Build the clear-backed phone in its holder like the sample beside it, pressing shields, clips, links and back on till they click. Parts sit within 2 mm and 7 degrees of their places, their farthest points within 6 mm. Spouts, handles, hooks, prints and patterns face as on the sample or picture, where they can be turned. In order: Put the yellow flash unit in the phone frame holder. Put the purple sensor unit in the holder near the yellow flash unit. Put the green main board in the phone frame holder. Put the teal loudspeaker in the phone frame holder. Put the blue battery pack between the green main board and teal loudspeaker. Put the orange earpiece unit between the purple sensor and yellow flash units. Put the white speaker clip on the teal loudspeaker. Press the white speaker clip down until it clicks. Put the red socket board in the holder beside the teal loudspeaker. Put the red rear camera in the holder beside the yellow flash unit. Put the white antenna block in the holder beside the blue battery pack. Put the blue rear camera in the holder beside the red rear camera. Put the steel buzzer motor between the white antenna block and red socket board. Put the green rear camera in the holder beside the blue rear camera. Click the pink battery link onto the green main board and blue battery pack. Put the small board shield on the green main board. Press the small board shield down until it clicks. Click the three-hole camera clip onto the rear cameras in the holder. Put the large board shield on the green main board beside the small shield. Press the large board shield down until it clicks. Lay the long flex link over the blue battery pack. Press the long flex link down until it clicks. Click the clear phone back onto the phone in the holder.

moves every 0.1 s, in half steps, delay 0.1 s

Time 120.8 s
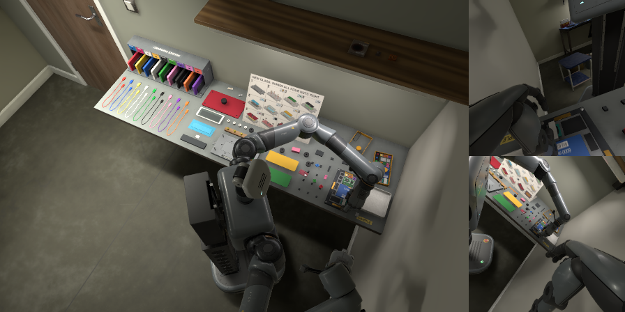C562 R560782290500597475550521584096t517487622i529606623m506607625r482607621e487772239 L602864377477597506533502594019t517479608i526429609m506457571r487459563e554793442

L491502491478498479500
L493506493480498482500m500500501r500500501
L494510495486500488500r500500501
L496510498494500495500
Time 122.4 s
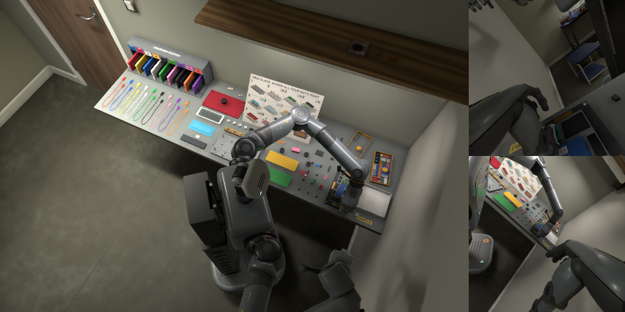C562 R560782290501597475550521584096t517487622i529606623m506607625r482607621e487772239 L600868374496599488534513593018t518477606i526429609m506456575r487460567e548795453

L500482500
L500486503t500499500
Lt501498498
L500498500
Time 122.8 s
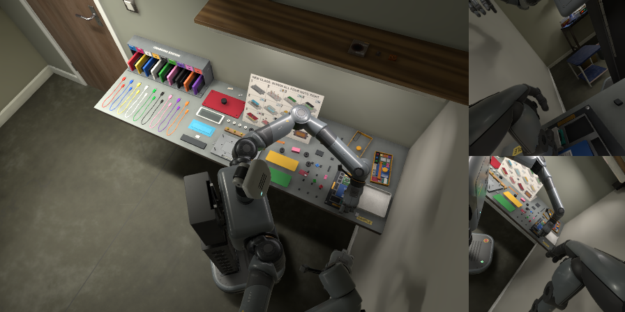C562 R560782290500597475550521584096t517487622i529606623m506607625r482607621e487773239 L600865374495599487534514593021t516480609i526429609m506456575r487460567e548794453

hold
hold
L495488504t500503500i500497500
L489478513t500505500i500495500
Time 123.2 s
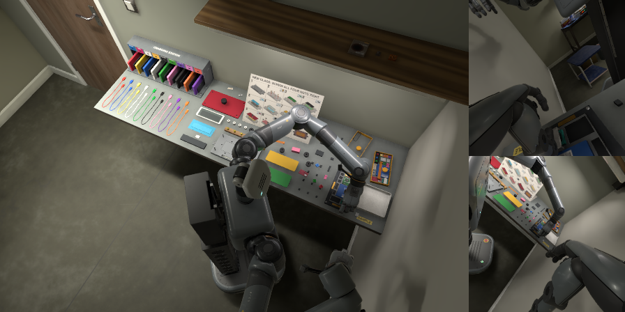C562 R560782290500597475550521584096t517487622i529606623m506607625r482607621e487772239 L600865374495599486534514593019t517478608i526429609m506456575r487460567e548794453

L473480532501498494500
L456488549501498492500e456472554
L443494564501498492500e438470565
L435496574501496492500e428476567
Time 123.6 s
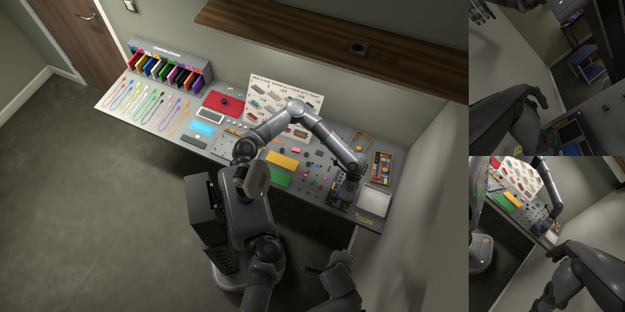C562 R561782290500597475550521584096t517487622i529606623m506607625r482607621e487772239 L595861380499599487534513593026t517483608i527424609m506456575r487460567e542790461

L432500579501496492500e415478567
L432500579501496492500e409474559
L432500577501498492500e409478549
L434500575501498492500e402474542
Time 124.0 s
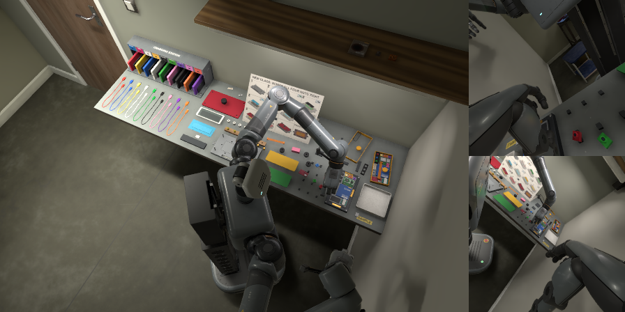C562 R560782290500597475550521584096t517487622i529606623m506607625r482607621e487772239 L581861396506599488532509594026t517483608i527424609m506456575r487460567e524784475

L434502575501496492500
L435504577501496492500
L437516573501498492500
L444532566503498493500
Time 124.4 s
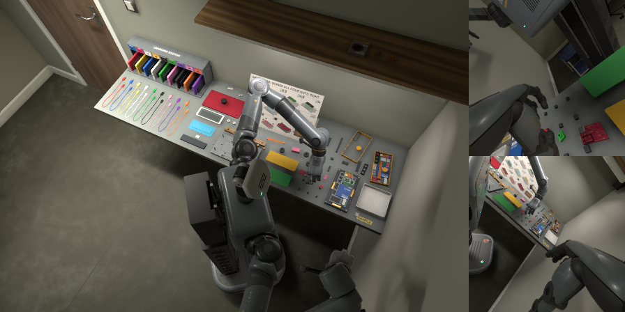C562 R560782290500597475550521584096t517487622i529606623m506607625r482607621e487773239 L566861413514598489530507595026t517483608i527424609m506456575r487460567e502779482

L460548547504498495500
L477554529
L489544513
L498526504500500500500
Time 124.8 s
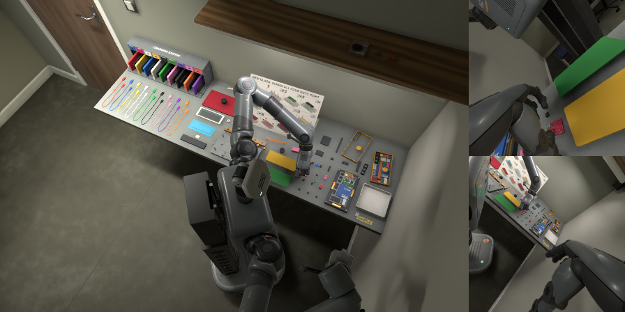C562 R560782290500597475550521584096t517487622i529606623m506607625r482607621e487773239 L557870423518598490529504596026t517483608i527424609m506456575r487460567e491779483

L500510500
hold
hold
hold
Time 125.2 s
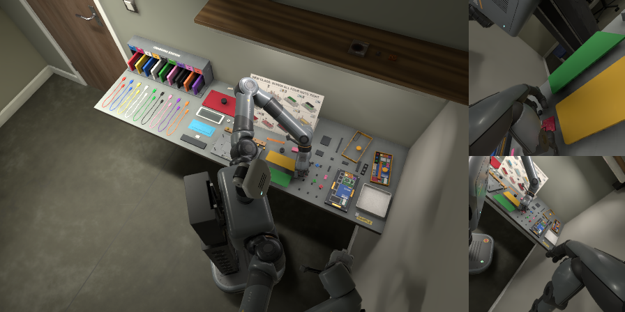C562 R560782290500597475550521584096t517487622i529606623m506607625r482607621e487773239 L557874424518598490529504596026t517483608i527424609m506456575r487460567e492780484

hold
hold
L500500500e492512503
Le491520504
Le486522505
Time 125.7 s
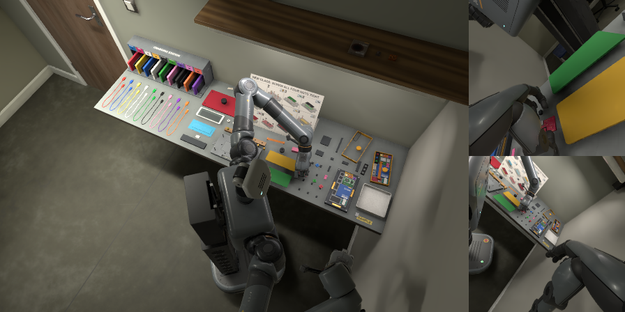C562 R560782290500597475550521584096t517487622i529606623m506607625r482607621e487773239 L557874424518598490529504596026t517483608i527424609m506456575r487460567e491781484

Le488522504
Le490522503
Le490524503
Le485526503
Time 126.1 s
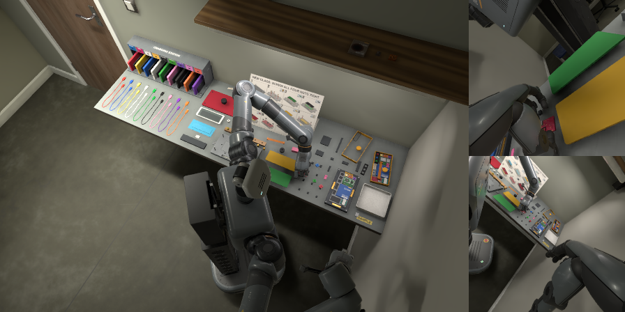C562 R560782290500597475550521584096t517487622i529606623m506607625r482607621e487772239 L557874424518598490529504596026t517483608i527424609m506456575r487460567e489785485

Le487530502
Le487530502
Le487534502
Le482538503
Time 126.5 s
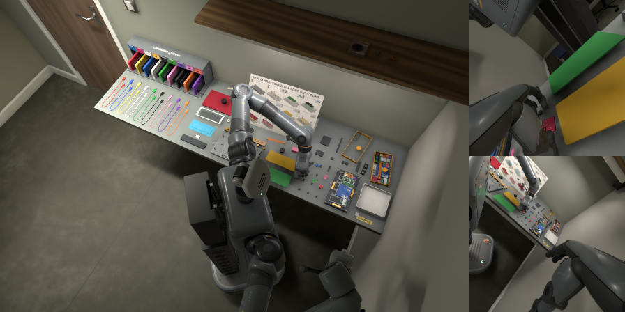C562 R560782290500597475550521584096t517487622i529606623m506607625r482607621e487772239 L557874424518598490529504596026t517483608i527424609m506456575r487460567e486791485

Le483544497
Le479550498
Le481558494
Le478556494
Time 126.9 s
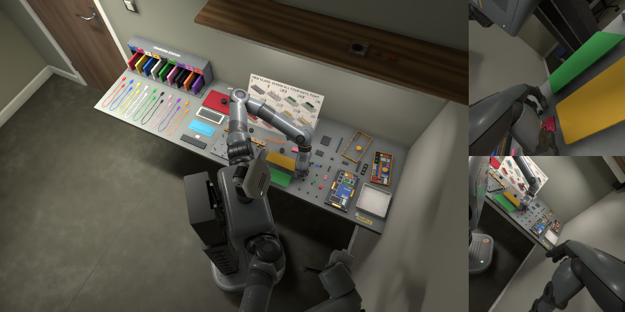C562 R560782290500597475550521584096t517487622i529606623m506607625r482607621e487772239 L557874424518598490529504596026t517483608i527424609m506456575r487460567e482801485

hold
hold
hold
L502504499
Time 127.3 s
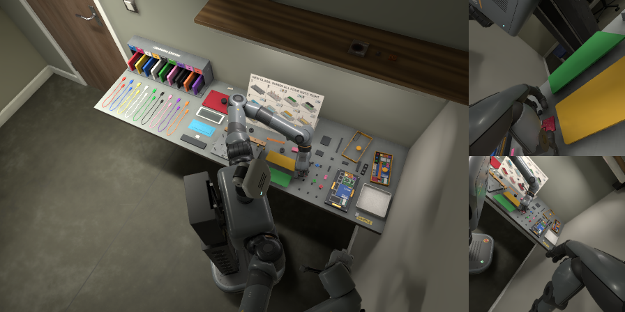C562 R560782290500597475550521584096t517487622i529606623m506607625r482607621e487772239 L557874424518598490528504596026t517483608i527424609m506456575r487460567e479808484

L502508499
L502510499
L500510500
L500506500
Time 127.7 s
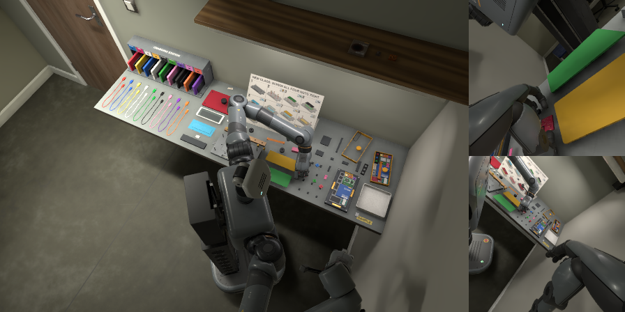C562 R560782290500597475550521584096t517487622i529606623m506607625r482607621e487772239 L557875424518598490529504596026t517483608i527424609m506456575r487460567e480809484

L500504500
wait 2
L500500500t500497500i500503500
Lt500495500i499505500
hold
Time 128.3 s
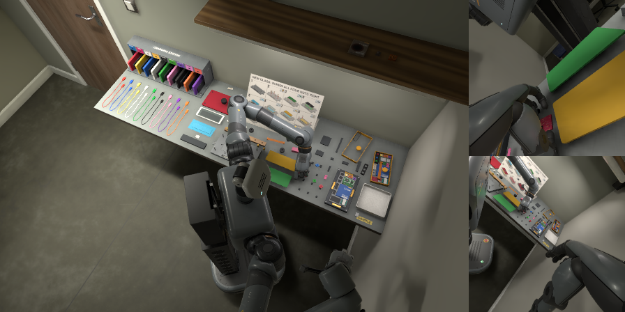C562 R560782290500597475550521584096t517487622i529606623m506607625r482607621e487772239 L557876424518598490529504596026t517482608i527425609m506456575r487460567e480810484

Lt500497500i499505500
Lt500498500i499505500
Li499505500
Lt500498500i499505500
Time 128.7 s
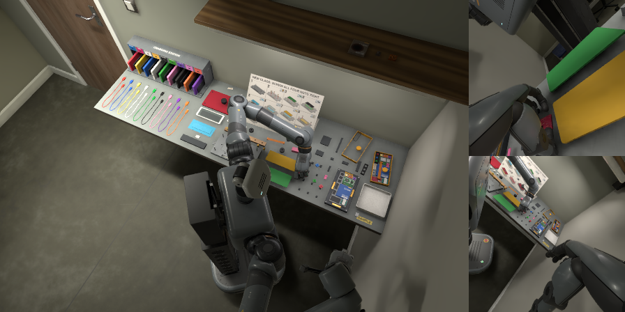C562 R560782290500597475550521584096t517487622i529606623m506607625r482607621e487772239 L557876424518598490529504596017t517478608i526431609m506456575r487460567e480810484

Lt500497500i499505500
Lt500496500i499505500
Lt500496500i499505500
Lt500500499i500501499
